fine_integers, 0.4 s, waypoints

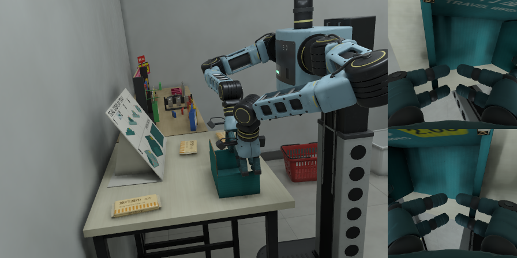R 319 108 68, 0 32 -95, 2 -95 -32, 10, tips 19 -14 109, 19 12 108, -19 12 108, -19 -13 109. L 317 234 67, 1 -32 -95, 1 -95 32, 8, tips 19 14 109, 19 -11 107, -19 -11 107, -19 14 109. Base. Camera 502 1117 507, -4 -95 -31, -99 8 -10
31860,10802,6776,-28179,-246,-75,1032,1857,-1412,10902,1857,1240,10842,-1857,1200,10798,-1857,-1335,10898,31738,23357,6698,28171,99,144,836,1857,1358,10920,1857,-1097,10696,-1857,-1089,10673,-1857,1384,10875,0,0,0

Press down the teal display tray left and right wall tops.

31760,10808,5793,-27948,-139,-3,2322,1857,-1377,10962,1857,2567,11648,-1857,2726,11704,-1857,-1361,10915,31638,23256,5753,27901,161,18,2528,1857,1352,10925,1857,-2840,11859,-1857,-2830,11938,-1857,1375,10884,-4,2,2
